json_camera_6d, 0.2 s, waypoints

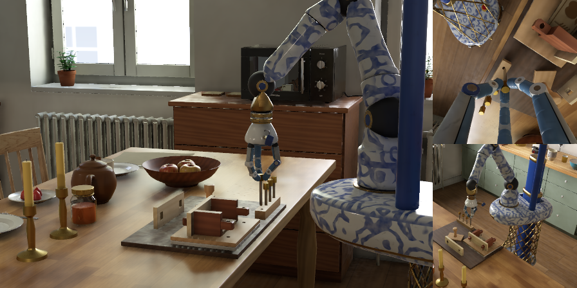R 124 87 1948, 1 98 19, -94 -6 34, 10, tips 0 -12 146, 12 6 146, -12 7 146. Base. Camera 586, -1 -98 -19
{"arm": {"position": [0.124, 0.087, 1.948], "rotation": [-0.342, 0.180, -0.922, -0.940, -0.058, 0.337], "gripper": 0.010, "thumb": [0.000, -0.012, 0.146], "index": [0.012, 0.006, 0.146], "middle": [-0.012, 0.007, 0.146]}, "base": [0.000, 0.000, 0.000]}

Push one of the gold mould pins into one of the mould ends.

{"arm": {"position": [0.103, 0.060, 1.931], "rotation": [-0.341, 0.179, -0.923, -0.940, -0.058, 0.336], "gripper": 0.000, "thumb": [0.000, 0.002, 0.138], "index": [-0.007, -0.004, 0.134], "middle": [0.006, -0.004, 0.134]}, "base": [0.000, 0.000, 0.000]}
